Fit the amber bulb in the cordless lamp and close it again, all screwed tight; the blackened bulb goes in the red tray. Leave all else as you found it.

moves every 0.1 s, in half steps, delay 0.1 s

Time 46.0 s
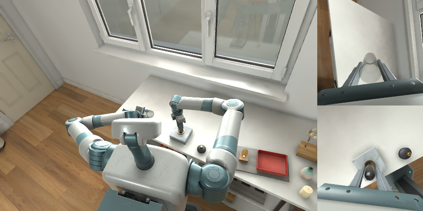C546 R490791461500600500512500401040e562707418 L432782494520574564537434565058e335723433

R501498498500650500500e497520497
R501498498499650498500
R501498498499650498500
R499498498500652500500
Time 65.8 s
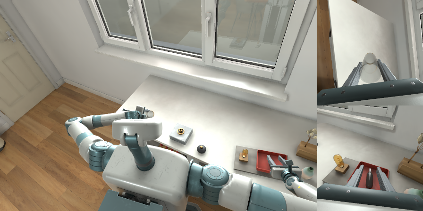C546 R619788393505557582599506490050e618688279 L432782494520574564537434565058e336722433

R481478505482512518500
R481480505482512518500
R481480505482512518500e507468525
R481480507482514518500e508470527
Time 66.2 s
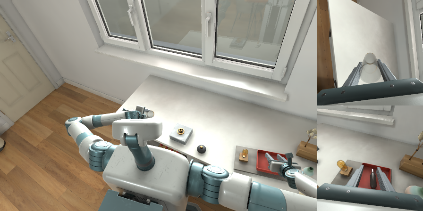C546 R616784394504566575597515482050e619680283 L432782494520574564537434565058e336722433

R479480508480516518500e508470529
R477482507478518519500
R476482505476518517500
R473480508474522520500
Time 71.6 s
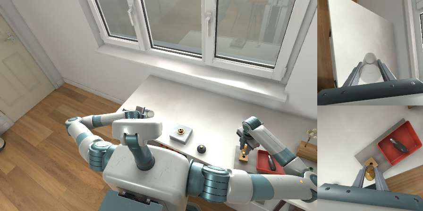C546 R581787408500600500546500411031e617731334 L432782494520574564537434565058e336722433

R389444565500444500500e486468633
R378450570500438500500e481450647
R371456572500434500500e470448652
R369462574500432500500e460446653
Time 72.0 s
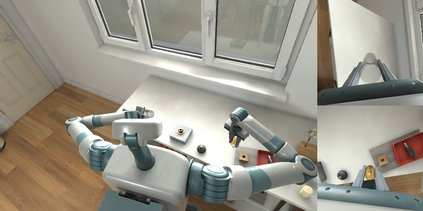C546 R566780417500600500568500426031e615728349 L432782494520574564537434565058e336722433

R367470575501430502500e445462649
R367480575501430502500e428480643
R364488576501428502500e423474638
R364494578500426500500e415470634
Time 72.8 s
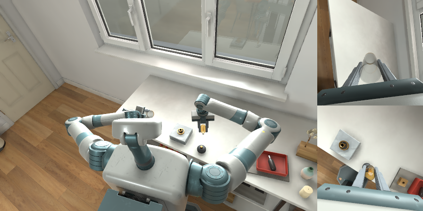C546 R521775444500600499600500501031e588717399 L432782494520574564537434565058e335722433

R369500574502430501500
R377504570502436501500
R393508562502450501500
R412510550502462501500
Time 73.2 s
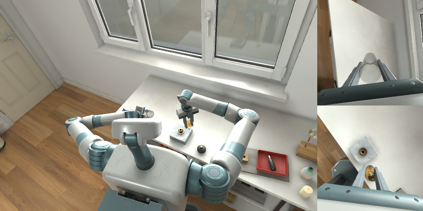C546 R503775454500600499594500534031e574716410 L432782494520574564537434565058e335722433

R439512534
R462510519
R482506509
hold
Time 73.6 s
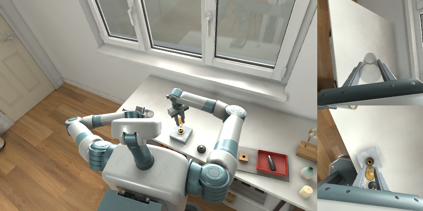C546 R491777461500600500587500549031e562716416 L432782494520574564537434565058e336722433

hold
hold
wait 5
R503498495
hold
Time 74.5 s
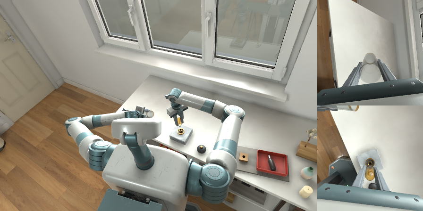C546 R490777462500600500587500549031e562716416 L432782494520574564537434565058e335722433

hold
hold
R501498498
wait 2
R501506498
R501516498
R501532498
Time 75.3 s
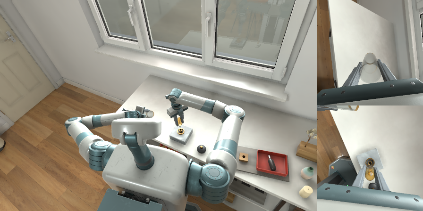C546 R490778462500600500587500549031e562716416 L432782494520574564537434565058e335722433

R499544498
R501546498
R502540499
R501532498
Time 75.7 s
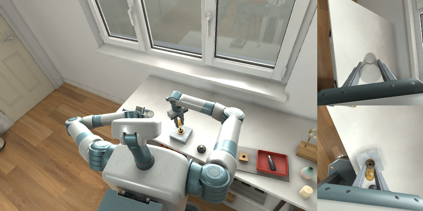C546 R490784462500600500587500549031e561719415 L432782494520574564537434565058e335722433

R501524498
R501518498
R501516498
R501514498
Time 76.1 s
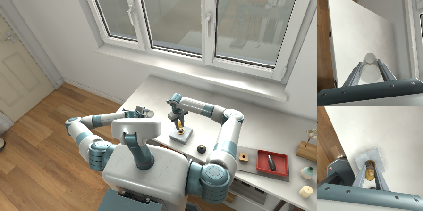C546 R490789462500600500587500549031e561722414 L432782494520574564537434565058e335722433

hold
R503506497
hold
hold
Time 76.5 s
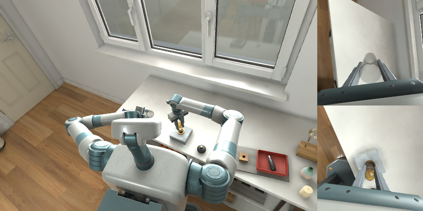C546 R490790462500600500587500549031e561722414 L432782494520574564537434565058e336722433

R503504497500546500500
R501500498500592500500
R501500498500628500500
R501500498500644500500
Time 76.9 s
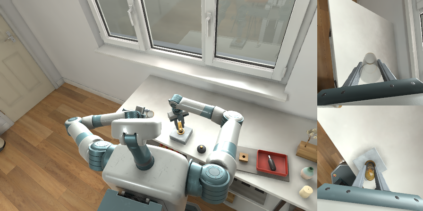C546 R490790462500600500597500524031e561724414 L432782494520574564537434565058e336722433

R501500496500650500500
R501500496500654500500
R501500496500654500500
R501500496500654500500
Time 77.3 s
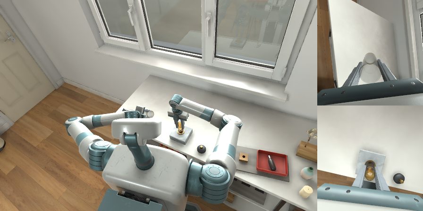C546 R490790462500600500578500438031e559731412 L432782494520574564537434565058e336722433

R501500496500654500500
R499500496500654500500
R499500496500654500500
R499500496500654500500
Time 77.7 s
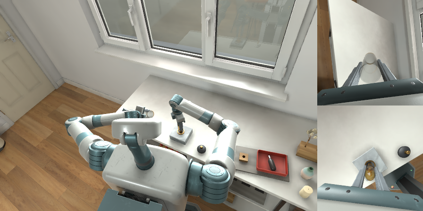C546 R490790462500600500506500400031e555739409 L432782494520574564537434565058e336722433

R499500496500652500500
R499500498500652500500
R498500499500654500500
R498500499500654500500
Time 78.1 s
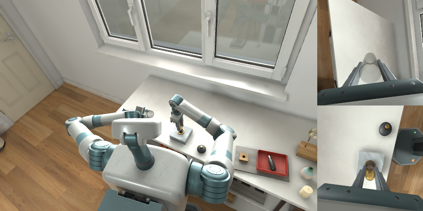C546 R490790462500600500439500421031e551745407 L432782494520574564537434565058e336722433

R498500499500654500500
R498500499501654502500e465534485
R498500501500654500500e479520491
R500500500500654500500e491506498
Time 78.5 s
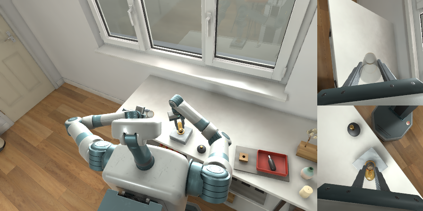C546 R490790461500600499400500503031e544753403 L432782494520574564537434565058e336722433

R500500500502654499500e496504499
R500500500502652499500e498500501
R500500500502652499500e498500501
R500500500502654499500e498500501
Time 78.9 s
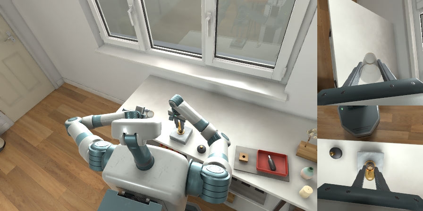C546 R490790462500600500435500576031e543753403 L432782494520574564537434565058e336722433

R502500499502654499500e498500501
R502500499502646499500e498500501
R502500499500606500500
R502500499500562500500
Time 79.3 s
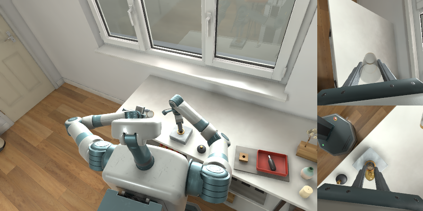C546 R490790462500600500506500600031e543754403 L432782494520574564537434565058e336722433

hold
hold
hold
hold
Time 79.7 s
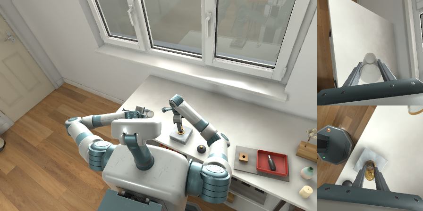C546 R490790462500600500517500598031e543754403 L432782494520574564537434565058e336722433

R502500499500500500510e508490506
R502500499500492500509e520478511
R500498500502452499500e554438528
R499496498502408499500e582392545
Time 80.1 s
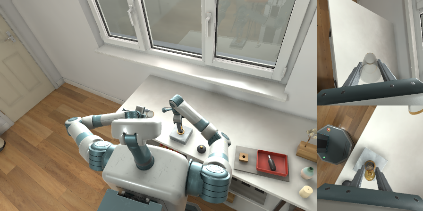C546 R490791462500600500511500599040e546751404 L432782494520574564537434565058e336722433

R503496495500374500500e582380547
R505498495498358501500
R505498495496352501500
R503498495499350502500e524442520
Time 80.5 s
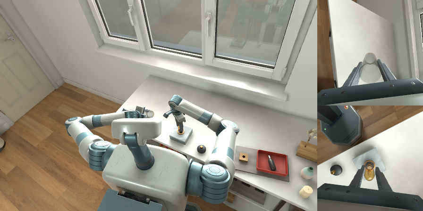C546 R490790462501600501452500588040e555738410 L432782494520574564537434565058e336722433

R501496496499350502500
R503496495498350501500
R501496496498350501500
R501496498500348500500
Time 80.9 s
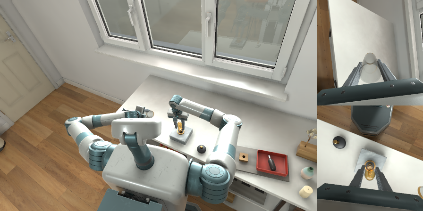C546 R490790462500600500401500514040e559728413 L432782494520574564537434565058e336722433

R501498498500348500500
R501498498500348500500e508460512
R501498498500350500500
R501496498500350500500
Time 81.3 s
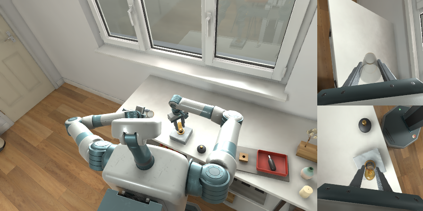C546 R490790462500600500423500436040e561722415 L432782494520574564537434565058e336722433

R501496498500350500500
R501496498498348501500
R501498498498348501500
R501498498500348500500e502470508
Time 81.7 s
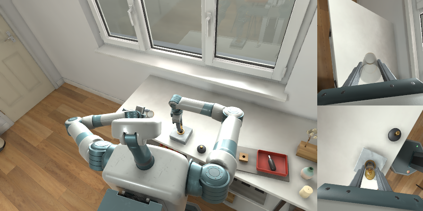C546 R490790462501600500495500400040e561717416 L432782494520574564537434565058e336722433

R501498498501350502500
R501498498501350502500
R501498498501350502500
R501498498500348500500
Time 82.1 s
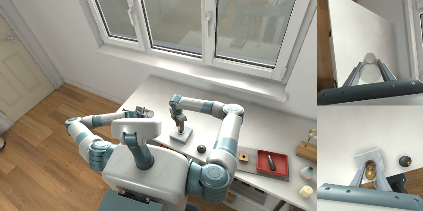C546 R490790462500600500569500428040e562713417 L432782494520574564537434565058e336722433

R501496498500348500500e500472506
R501498498500348500500
R501498498500350500500
R501498498500356500500
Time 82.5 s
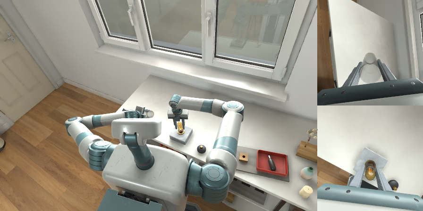C546 R490790462500600500600500503040e562709418 L432782494520574564537434565058e336722433

R501498498500394500500
R499498496501438502486
R499498498501476502500
hold
